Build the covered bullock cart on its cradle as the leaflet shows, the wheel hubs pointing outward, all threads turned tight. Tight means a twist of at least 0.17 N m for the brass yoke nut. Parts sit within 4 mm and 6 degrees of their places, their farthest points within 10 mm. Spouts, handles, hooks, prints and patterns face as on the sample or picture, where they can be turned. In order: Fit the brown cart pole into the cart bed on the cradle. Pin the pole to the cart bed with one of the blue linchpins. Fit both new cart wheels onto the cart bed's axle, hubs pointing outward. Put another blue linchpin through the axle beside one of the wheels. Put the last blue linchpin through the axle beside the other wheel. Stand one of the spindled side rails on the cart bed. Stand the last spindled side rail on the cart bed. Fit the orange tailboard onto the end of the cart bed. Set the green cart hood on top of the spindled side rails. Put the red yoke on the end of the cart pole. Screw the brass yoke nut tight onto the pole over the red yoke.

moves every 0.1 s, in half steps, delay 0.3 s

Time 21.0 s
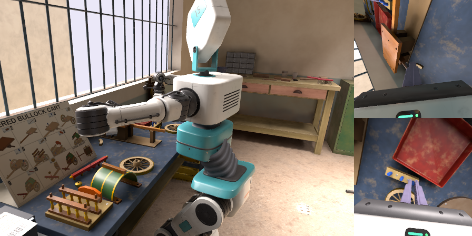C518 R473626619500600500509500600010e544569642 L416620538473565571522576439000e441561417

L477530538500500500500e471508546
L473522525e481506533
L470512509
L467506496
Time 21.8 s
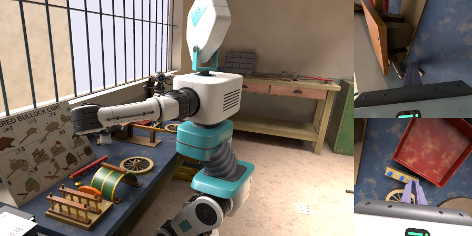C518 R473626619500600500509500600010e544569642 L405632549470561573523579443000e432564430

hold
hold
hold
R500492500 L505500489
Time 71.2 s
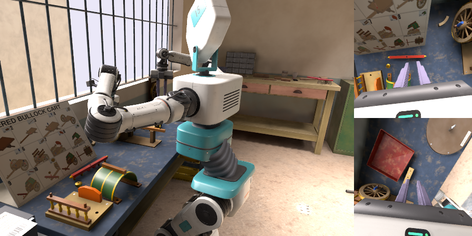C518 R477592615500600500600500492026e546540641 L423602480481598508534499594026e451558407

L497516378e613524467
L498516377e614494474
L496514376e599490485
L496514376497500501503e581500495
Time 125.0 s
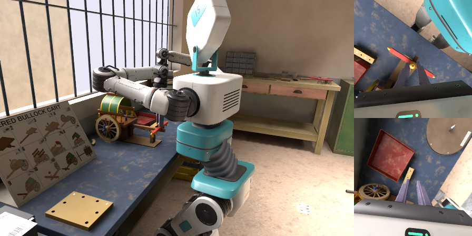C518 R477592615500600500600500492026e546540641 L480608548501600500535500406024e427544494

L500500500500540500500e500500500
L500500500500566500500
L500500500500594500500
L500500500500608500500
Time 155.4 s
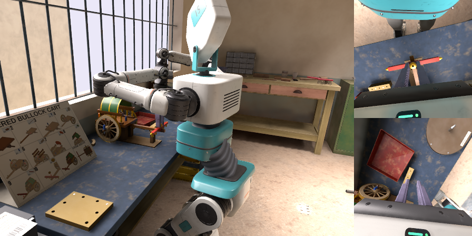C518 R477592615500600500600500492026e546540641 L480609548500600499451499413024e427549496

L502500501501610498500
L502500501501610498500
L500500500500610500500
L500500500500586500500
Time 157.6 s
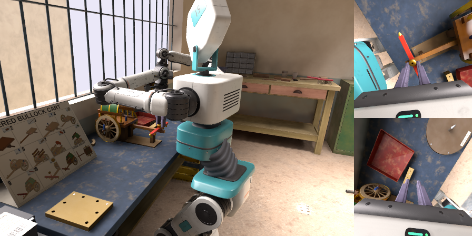C518 R477592615500600500600500492026e546540641 L481609548501600500421501562024e427558497

hold
L500500500500498500500
L497500501499466502500
L494500499499424502500e499476493
L495500498499402502500e498456486
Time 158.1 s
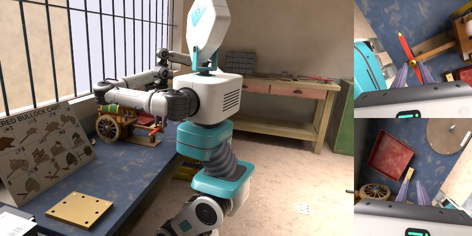C518 R477592615500600500600500492026e546540641 L481609548501600500421501562038e427558497

L497500497497396501500
L500500496498396499500
L500500496500396500500e499478488
L500500496500394500500
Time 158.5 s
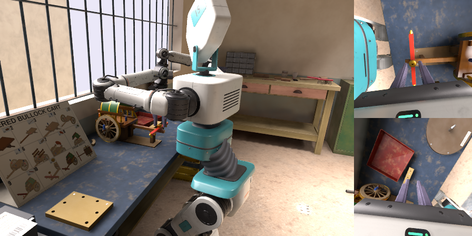C518 R477592615500600500600500492026e546540641 L480609548500600499402500520038e427553496

L500500496498394499500
L500500496498396499500
L500500496498398499477
L499500497500430500500
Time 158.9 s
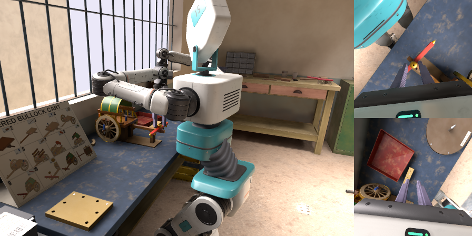C518 R477592615500600500600500492026e546540641 L480609547501600499417500444038e427548494

L501500498500472500500
L500500500
hold
hold
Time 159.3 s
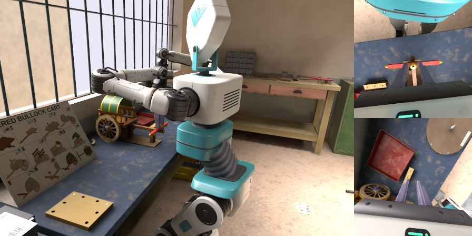C518 R477592615500600500600500492026e546540641 L479609546502600499471499404030e427545492

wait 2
L501500503
L504500506
L505500509500508500500
L504500511500518500500
L503500508501534498500
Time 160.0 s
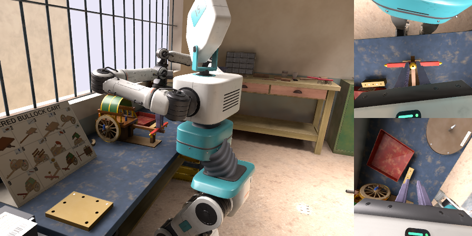C518 R477592615500600500600500492026e546540641 L480609546502600499473499404024e427545493

L500500504503540499500
L499500502502528501500e500498500
hold
L501500503500504500500
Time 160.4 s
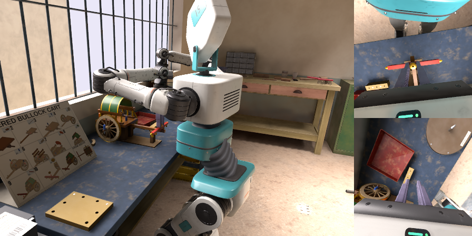C518 R477592615500600500600500492026e546540641 L480609548502600498462499408024e427546495

hold
hold
L500500500500502500514
hold
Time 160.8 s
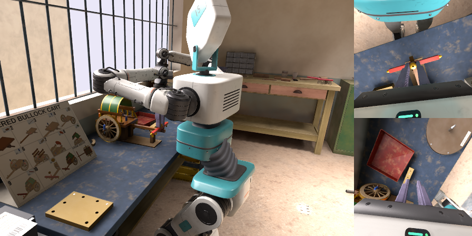C518 R477592615500600500600500492026e546540641 L480609548501600498452499413024e427546495

hold
hold
hold
hold
hold
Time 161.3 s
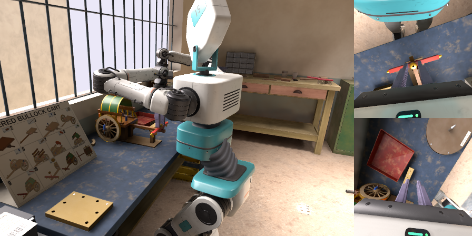C518 R477592615500600500600500492026e546540641 L480609548501600498451499413038e427546495

hold
L500490500
L501476498500500500504
L498458490
L490444478500500500525
L481436450
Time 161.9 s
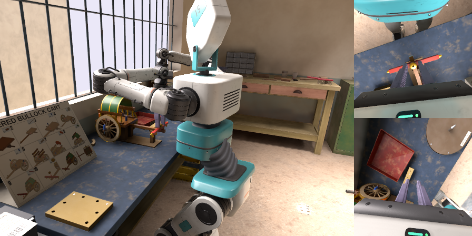C518 R477592615500600500600500492026e546540641 L480609548501600498451499413038e427545495

L471434422500500500540
L468436409500500500540
L467440411500500500540e493484403
L475456432498500499531e499486423
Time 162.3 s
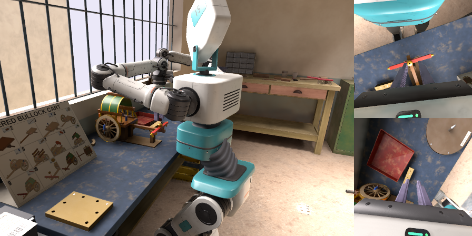C518 R477592615500600500600500492026e546540641 L478597542501600498451499413038e427540489

L485472456e506482448
L492486479e505486474
hold
hold
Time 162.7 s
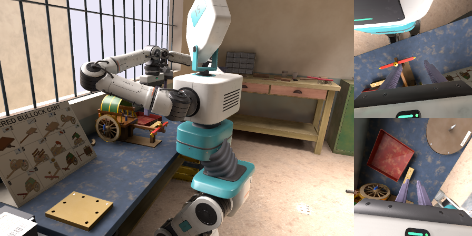C518 R477592615500600500600500492026e546540641 L472585525502600500451501413078e425537469

hold
hold
hold
hold
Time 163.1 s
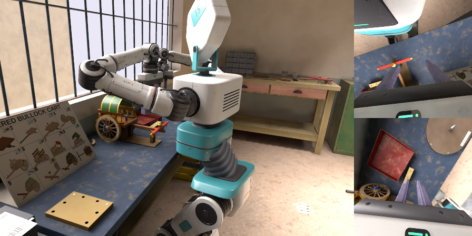C518 R477592615500600500600500492026e546540641 L471583522502600499451500413090e426535465

hold
hold
hold
hold
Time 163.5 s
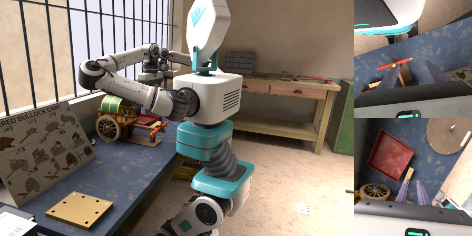C518 R477592615500600500600500492026e546540641 L471583522502600499451500413090e426535465

hold
hold
hold
hold
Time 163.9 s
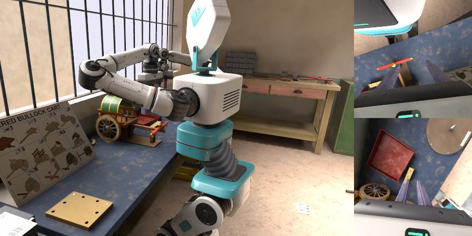C518 R477592615500600500600500492026e546540641 L471583522502600499451500413090e425535465

done
